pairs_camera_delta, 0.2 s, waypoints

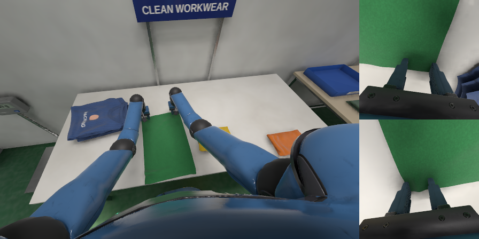R -33 -58 969, -3 46 89, -97 20 -14, 37. L -257 -9 934, -3 45 89, -97 20 -14, 46. Base. Head -12 55. Camera 1597, 0 -57 -82

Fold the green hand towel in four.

R: position x=-2 y=+2 z=+2 rotation rx=-0.1 ry=+0.1 rz=+0.0 grip=-7 | L: position x=+3 y=+0 z=+3 grip=-10 | base forward=+0 left=+0 turn_left=+0.0
